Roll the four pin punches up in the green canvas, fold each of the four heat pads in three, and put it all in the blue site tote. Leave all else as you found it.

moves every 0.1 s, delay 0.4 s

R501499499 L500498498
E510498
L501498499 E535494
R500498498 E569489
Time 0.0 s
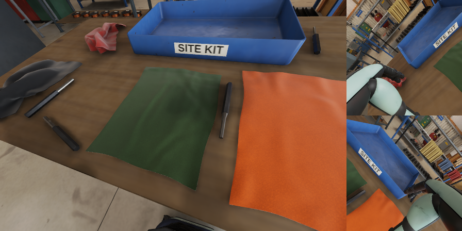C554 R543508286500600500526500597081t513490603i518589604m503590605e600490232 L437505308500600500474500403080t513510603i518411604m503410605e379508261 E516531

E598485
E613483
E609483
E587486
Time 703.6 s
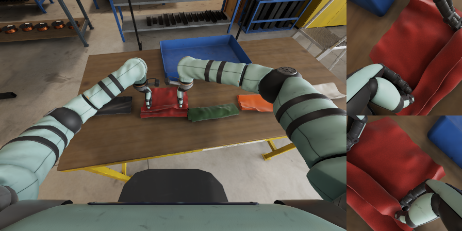C559 R508631343497579439498561579000t511532604i517544605m504546605e569562309 L470631342502579439498439421000t513468603i517455605m503455604e417586296 E500555

hold
hold
Lm500499500
hold
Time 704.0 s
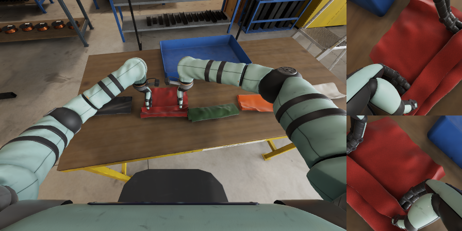C559 R508631343497579439498561579027t512520605i517560606m504560606e569562309 L470631342502579439498439421028t513480604i518440605m503440605e416586296 E500555

hold
hold
R500497498 L500497499
R500497499
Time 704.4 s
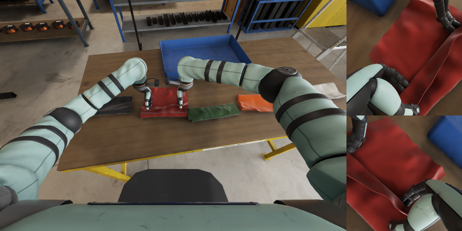C559 R508631344497579439498561579037t512514604i517564605m504564605e569562309 L470631342502579439498439421036t512485604i518436605m503436605e416586296 E500555

R501497500 L501497500
R501496500 L501496500
R501496500 L500496500
R500496500 L500496501
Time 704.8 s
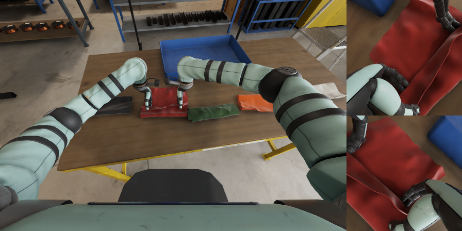C559 R508630343497579439498561579037t512514604i517564605m504564605e569562309 L470630342503579439498439421037t512486604i518436605m503436605e416586296 E500555

R500496501 L500496501
R500497502 L500496502
R500497503 L500496503
R501495505 L500495505
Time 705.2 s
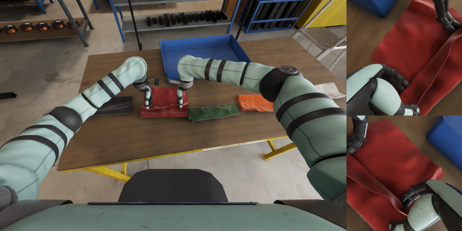C559 R508629344497579439498561579037t512514604i517564605m504564605e569561309 L470630342502579439498439421037t512486604i518436605m503436605e417585296 E500555

R501494507 L501494507
R500493509 L501493509
R500491511 L500491510
R500489512 L500489512
